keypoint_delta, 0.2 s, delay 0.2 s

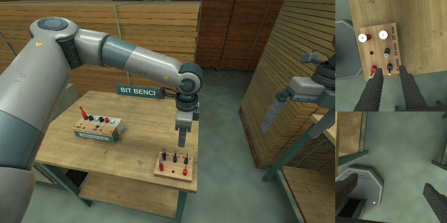R 376 323 297, 0 100 0, 98 0 -18, 128. L 55 431 347, -1 100 0, 18 0 98, 32. Base. Camera 602, 0 64 77, 100 0 0

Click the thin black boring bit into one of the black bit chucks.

R499500500501500501501500501 L527536487502500500502500500 B500500500
